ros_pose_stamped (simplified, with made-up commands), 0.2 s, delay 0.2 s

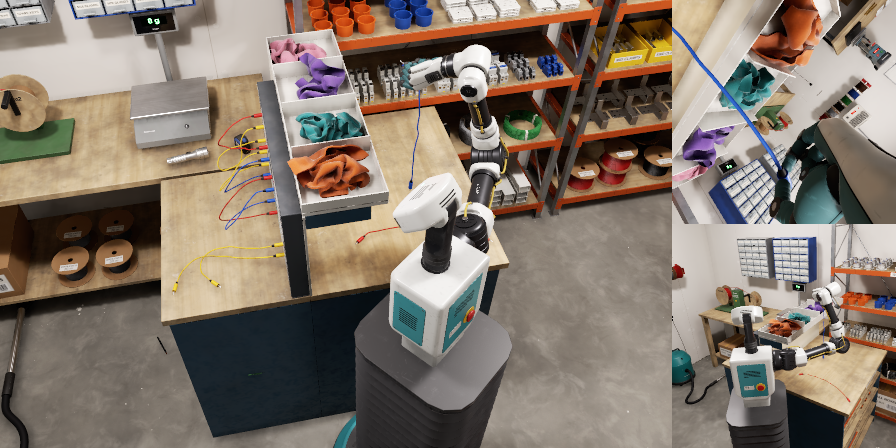R 420 -439 647, 94 -30 -15, 21 87 -45, 2, tips 17 34 106, 18 57 108, 7 45 63, -10 43 56, -22 42 51. Base. Camera -493 837 1691, 47 -49 -73, -75 -67 -3
pose: {position: {x: 0.4197, y: -0.4388, z: 0.6470}, orientation: {x: -0.060, y: 0.755, z: -0.248, w: 0.604}}
gripper: {position: 0.0021}
thumb: {thumb_x: 0.0168, thumb_y: 0.0341, thumb_z: 0.1063}
index: {index_x: 0.0185, index_y: 0.0574, index_z: 0.1083}
middle: {middle_x: 0.0066, middle_y: 0.0450, middle_z: 0.0627}
ring: {ring_x: -0.0103, ring_y: 0.0431, ring_z: 0.0561}
little: {little_x: -0.0220, little_y: 0.0417, little_z: 0.0505}
base: {forward: 0.0000, left: 0.0000, turn_left: 0.000}

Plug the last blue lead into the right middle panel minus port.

pose: {position: {x: 0.4194, y: -0.4397, z: 0.6472}, orientation: {x: -0.059, y: 0.756, z: -0.248, w: 0.603}}
gripper: {position: 0.0000}
thumb: {thumb_x: 0.0184, thumb_y: 0.0456, thumb_z: 0.1000}
index: {index_x: 0.0215, index_y: 0.0446, index_z: 0.0995}
middle: {middle_x: 0.0067, middle_y: 0.0449, middle_z: 0.0619}
ring: {ring_x: -0.0104, ring_y: 0.0431, ring_z: 0.0561}
little: {little_x: -0.0222, little_y: 0.0416, little_z: 0.0505}
base: {forward: -0.0057, left: 0.0345, turn_left: -0.053}
